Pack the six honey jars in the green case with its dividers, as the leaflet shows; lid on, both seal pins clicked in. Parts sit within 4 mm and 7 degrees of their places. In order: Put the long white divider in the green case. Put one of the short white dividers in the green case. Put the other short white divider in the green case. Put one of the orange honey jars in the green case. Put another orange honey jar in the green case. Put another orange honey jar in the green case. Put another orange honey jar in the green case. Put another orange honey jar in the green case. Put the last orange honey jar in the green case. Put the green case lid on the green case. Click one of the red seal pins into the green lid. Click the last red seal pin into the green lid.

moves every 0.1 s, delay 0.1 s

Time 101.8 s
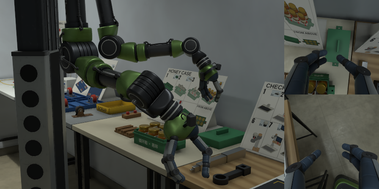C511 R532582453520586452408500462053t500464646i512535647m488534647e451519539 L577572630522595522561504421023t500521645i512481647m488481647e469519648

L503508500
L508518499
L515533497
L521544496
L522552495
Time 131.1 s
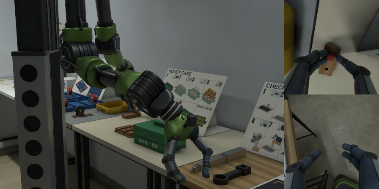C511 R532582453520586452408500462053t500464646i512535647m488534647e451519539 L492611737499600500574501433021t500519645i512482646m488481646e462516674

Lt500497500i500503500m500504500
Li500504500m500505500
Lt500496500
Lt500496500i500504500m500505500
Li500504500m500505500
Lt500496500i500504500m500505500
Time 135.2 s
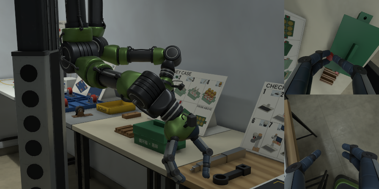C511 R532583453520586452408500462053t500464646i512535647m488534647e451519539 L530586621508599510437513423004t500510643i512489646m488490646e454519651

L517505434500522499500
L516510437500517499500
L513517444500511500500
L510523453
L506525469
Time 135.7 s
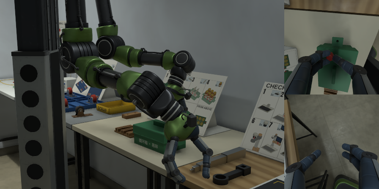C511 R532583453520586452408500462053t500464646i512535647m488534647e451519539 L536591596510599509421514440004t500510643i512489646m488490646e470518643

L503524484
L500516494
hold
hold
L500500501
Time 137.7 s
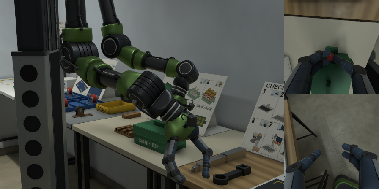C511 R532583453520586452408500462053t500464646i512535647m488534647e451519539 L537598592509599508421512440004t500510643i512489646m488490646e474517640

L499506501
L499506501
L499506501
L499506501
L499507501t500479490i500525486
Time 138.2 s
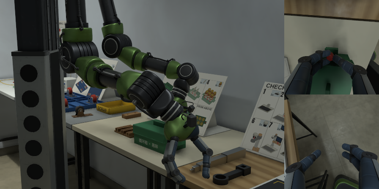C511 R532583453520586452408500462053t500464646i512535647m488534647e451519539 L538600592509599507421512440004t500510643i512489645m488490646e475517640

L499508501
L499509501
L499508501
L499509502
L499510502
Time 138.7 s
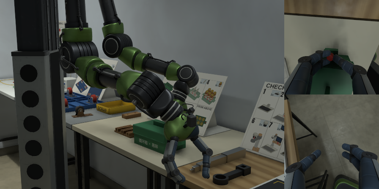C511 R532583453520586452408500462053t500464646i512535647m488534647e451519539 L538602592509599507421512440004t500511643i512489645m488490645e476517639

L499511502
L499511501
L499513502t500475485i500521490m500521489
L499515502
L500499501
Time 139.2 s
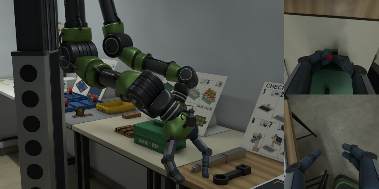C511 R532582453520586452408500462053t500464646i512535647m488534647e451519539 L537603592509599507421512440004t500509642i512488645m488489645e476516639

L500499502t500477488
hold
hold
hold
hold
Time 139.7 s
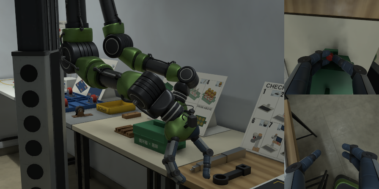C511 R532583453520586452408500462053t500464646i512535647m488534647e451520539 L538603592509599507421512440004t500509642i512488646m488489645e476517639

L499499501
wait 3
Lt500485492i500514494m500514494
Lt500497499i500502499m500503499
Lt500501500i500499500m500499500
Lt500502500i500498500m500498500
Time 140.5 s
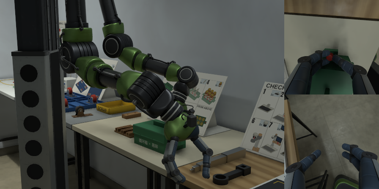C511 R532583453520586452408500462053t500464646i512535647m488534647e451519539 L537603592509599507421512440007t500511643i512486646m488487646e476517639

Lt500503500i500497500m500497500
Lt500504500i500496500m500496500
Li500496500m500496500
Lt500504501i500497500m500496500
hold
Li500500499m500499500
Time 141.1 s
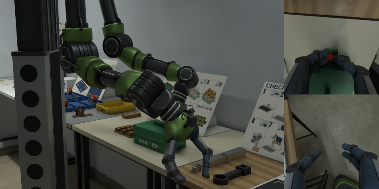C511 R532583453520586452408500462053t500464646i512535647m488534647e451519539 L538603592509599507421512440014t500514642i512482646m488484646e476517639

L499497501i500501500
L499489501m500501500
L497478502498500500500
L492464503495500498500t500499500i500499500m500499500
L483455504489501496500t500502501m500498500
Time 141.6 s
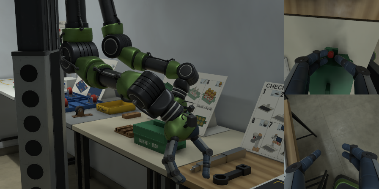C511 R532583453520586452408500462053t500464646i512535647m488534647e451519539 L537597593509599505421511440016t500516643i512482646m488483646e472518641

L473450504482501492500i500498500
L466449503477502490500t500504502m500498501
L463452502475502489500
L466457500476502490500
L474466500482501493500t500502500
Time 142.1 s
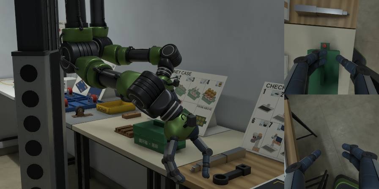C511 R532583453520586452408500462053t500464646i512535647m488534647e451519539 L525577593522595476420503440022t500520645i512481646m488480647e449519654

L482476499488501496500t500501500
L490487499493500498500t500501500
L495494499497500499500
L498498500
hold
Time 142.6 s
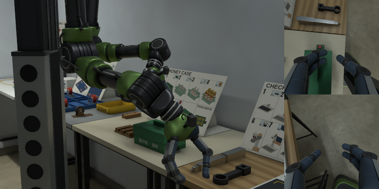C511 R532583453520586452408500462053t500464646i512535647m488534647e451519539 L520571592526591466420500440023t500521645i512481646m488480647e442518657

hold
hold
hold
hold
hold
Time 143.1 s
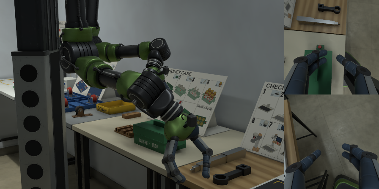C511 R532583453520586452408500462053t500464646i512535647m488534647e451519539 L520571592525591466420500440023t500521645i512481646m488480647e442518657

hold
hold
hold
hold
hold
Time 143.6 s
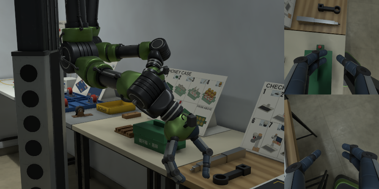C511 R532583453520586452408500462053t500464646i512535647m488534647e451519539 L520571592525591466420500440023t500521645i512481646m488480647e442518657

done
